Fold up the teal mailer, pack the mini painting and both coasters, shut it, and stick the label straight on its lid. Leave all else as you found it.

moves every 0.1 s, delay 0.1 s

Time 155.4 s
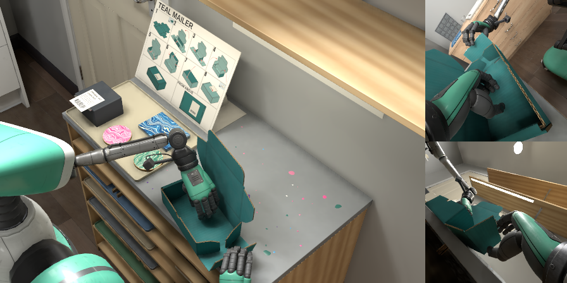C544 R516800449525526593483406530044t515517624i521576625m504576625r488576622l472578609e446790351 L491808498509599505452500587035t515478624i521428625m504428625r487427621l473425609e398765499

R497482506486493496500t500484500i500516500m500520500r500516500l501513499e522490473 Li501497501
R497484505486494496500m500514500r500512500e526488472 Lt502498500
R497488504485493497500m500506500l500505498e530485474
R498493504484493498500
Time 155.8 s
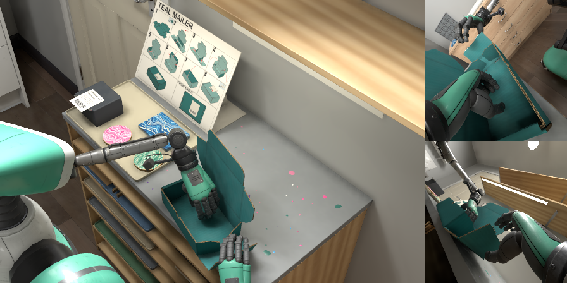C544 R514795450519541589476414545074t515503624i521591625m504594625r488592622l473592608e454786342 L491808498509599505452500587035t516478624i521428625m504428625r487427621l473425609e398765499

R499496504483493498500m500499500
R499498504483493498500
R498498504483492498500 Lt501499500
R498498504483493499500
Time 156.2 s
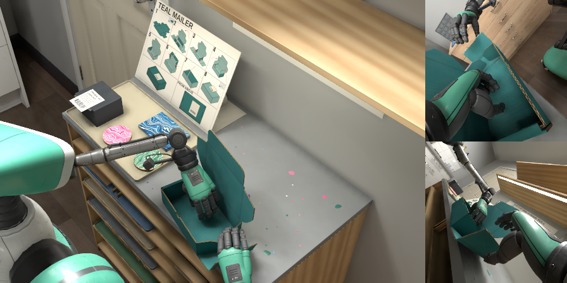C544 R513793451512560579468427560078t515500624i521593625m504594625r488594622l473592608e468779334 L491808498509599505451500587035t516478624i521428625m504428625r487427621l473425609e398765499

R499499503482493499500
R500502502482494499500
R501505501482494500500
R501508501482495500500 Li500496500
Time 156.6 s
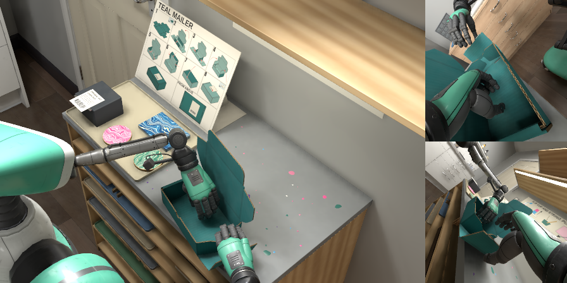C544 R512794452507578563460445573078t515500624i521593625m504594625r488594622l473592608e484768331 L491808498509599505451500587035t516479624i521428625m504428625r487427621l473425609e398765499

R502509501482496500500
R502510500482496500500 Lt500499501i500496501
R502513500483496501500 Li500496501
R501516501483497501500
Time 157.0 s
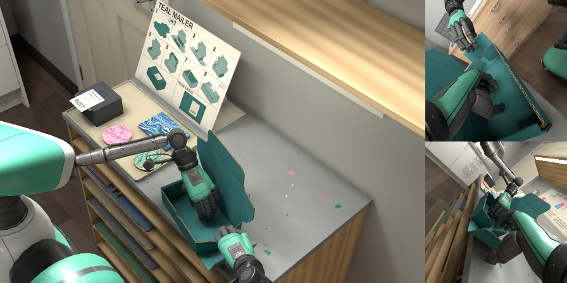C544 R512798451503591541454465582078t515500624i521593625m504594625r488594622l473592608e493763336 L491808498509599505451500587035t515478624i521428625m504428625r487427621l473425609e398765499

R500516504486498500500
R499513507489499500500
R496508511 Lt501500500
R494503513498500500500
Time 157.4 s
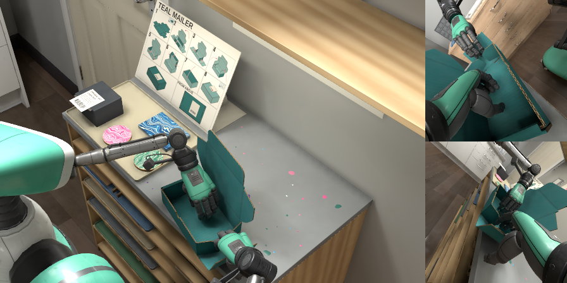C544 R512804451502597522452481586078t515500624i521593625m504594625r488594622l473592608e497762343 L491808498509599505451500587035t515478625i521428625m504428625r487427621l473425609e398765499

R493501515 Lt501501500
R493501514
R494501510m502500500 Li501495501
Lt500501500
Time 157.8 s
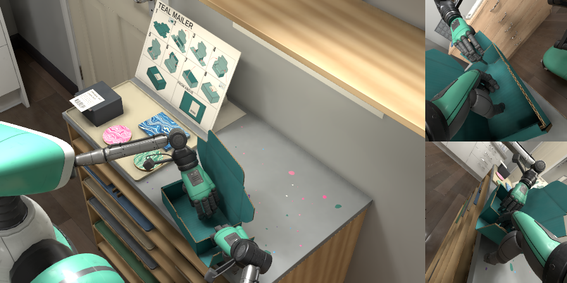C544 R509805456502598521452483586078t515500624i521593625m503593625r488594622l473592608e498764348 L491808498509599505451500587035t515478624i521428625m504428625r487427621l473425609e398765499

hold
hold
R499502505507500503500t500504500i500496500m500497500r500498500l500498501
R497503510514500506500t500506500i500495500m500495500r500496500
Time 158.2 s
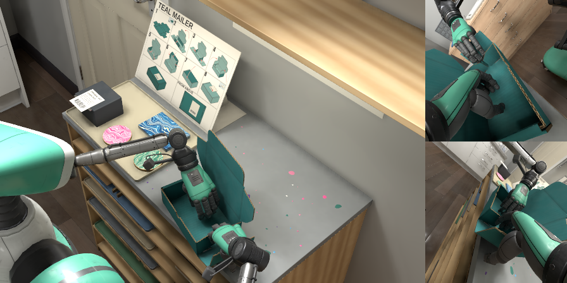C544 R508805457502598521452483586078t515500624i521593625m504593625r488594622l473592608e498765349 L491808498509599505451500587035t515479624i521428625m504428625r487427621l473425609e398765499

R495503512513500505500t500505500
R495500512507500502500t500511500i500494500r500497500
R495498511503500500500t501518499i500490500m500495499
R495497511502501500500t501515499i500493500 Li501494501
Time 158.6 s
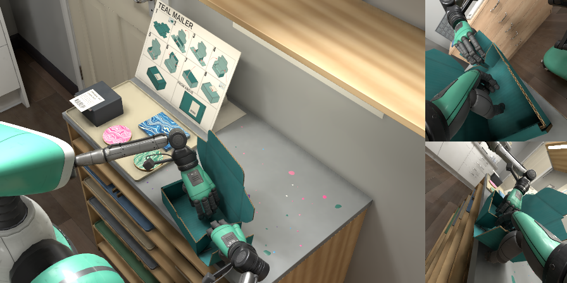C544 R506805462497594535453467582066t515507624i521587625m504589625r488589622l473590609e494768348 L491808498509599505451500587036t515479624i521428625m504428625r487427621l473425609e398765499

R496495509502501499500t500509500i500494500m500494500r500490500l500493501
R497492507502501498500i500497500m500495500l499491501e503498500
R498491506505502498500t500496501i500503501m499501501r500496500l499497500
R499491505509503498500t500485501i500514501m499511501r500511500l499509498
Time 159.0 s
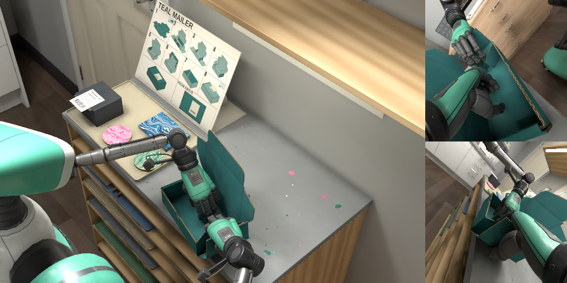C544 R504803465498592538454466582046t515518624i521577625m505582625r488581622l473584610e494769349 L491808498509599505451500587036t515479624i521428625m504428625r487427621l473425609e398765499

R499491504512503499500t499478500i500518500m500517500r500518500l500516496 Li501493502
R499491504514503500500t499480499i500517499m500514500r500517499l501511497
R499492504515503501500t499485498l501507497
R499492504515504501500t500492498
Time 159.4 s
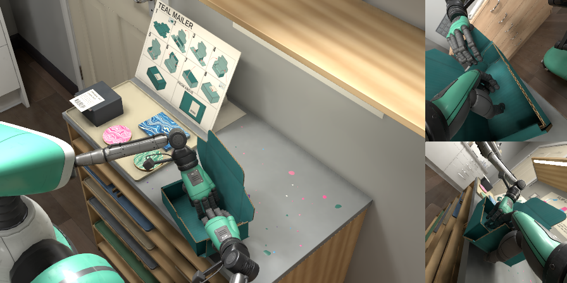C544 R503798467501586552457454577083t515498625i521594626m504597625r488596622l472596606e491770346 L491808498509599504451501587035t515479624i521428626m504428625r487427621l473425609e398765499

R499492504515505501500 Lt499501501
R498493505516505501500
R499493505516505501500t500502501 Li501492500
R499494505514506501500t500503501
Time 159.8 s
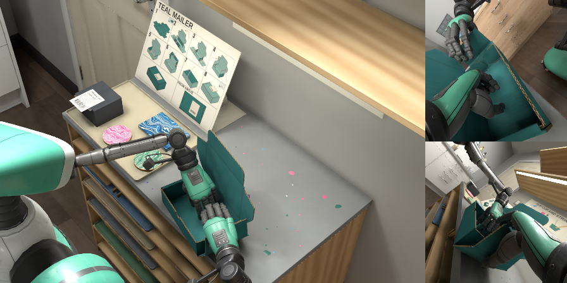C544 R502794469504572569462437568096t515488623i521599625m504599626r488600621l473600605e482776343 L491808498509599504451501587035t515479625i521429626m504428625r487427621l473425609e398765499

R498495506511506500500t500505502
R497497508508505499500t499506502
R497498509506505498500t499507502 Lt500502500i500495501
R497500508504504497500t500499500i500497500m500498500r500496500l500498501
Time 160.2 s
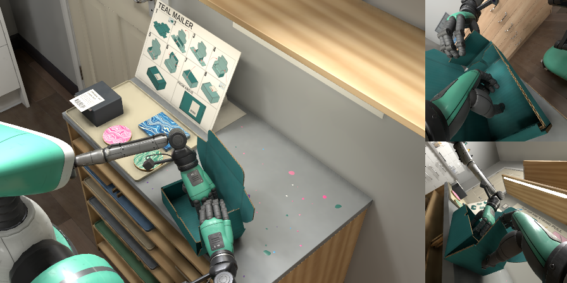C544 R501791471510560579467427559095t515489623i521599625m504599626r488600621l473600605e472782344 L491808498509599505451500587036t515478625i521426625m504428625r487427621l473425609e398765499

R499501505502503498500t500498499i500491500m500492500r500491500l500493503
R500503502t500497499i500487500m500489500r500487500l500490504 Li500495501
R501504500i500488500m500488500r500487500l500491503 Li500496500
R502504500i500495500m500488500r500494500l500491502
